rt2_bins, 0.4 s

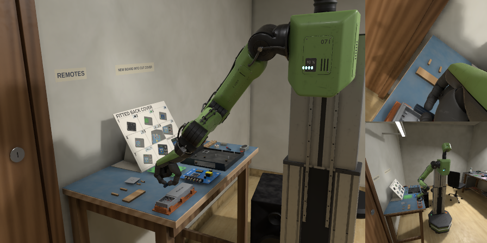R 306 -428 86, 0 0 -100, 3 -100 0, 1, tips 18 35 106, 19 55 108, 6 45 63, -10 43 55. Base. Camera 1102 161 534, -82 -53 -22, -54 84 -3

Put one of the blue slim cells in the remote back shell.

0 128 128 94 128 128 128 254 128 128 128 128 128 128 128 128 128 128 128 128 128 128 128
